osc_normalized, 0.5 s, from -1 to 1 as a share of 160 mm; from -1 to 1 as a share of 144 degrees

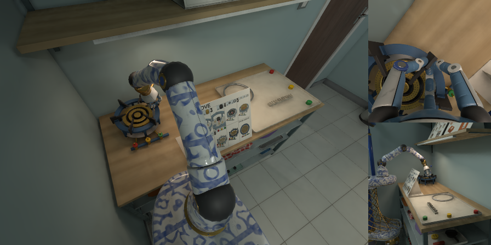R 680 -37 935, 25 -31 -92, -96 -23 -19, 3, tips 0 -12 146, 1 7 143, -9 5 147. Base. Camera 7 117 1600, 55 -28 -79, -46 -89 0

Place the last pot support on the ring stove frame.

[-0.025, 0.003, -0.010, -0.001, 0.020, 0.004, 0.90, -0.006, -0.007, 0.008, 0.009, 0.003, 0.005, 0.050, -0.024, -0.055, 0.000, 0.000, 0.000]
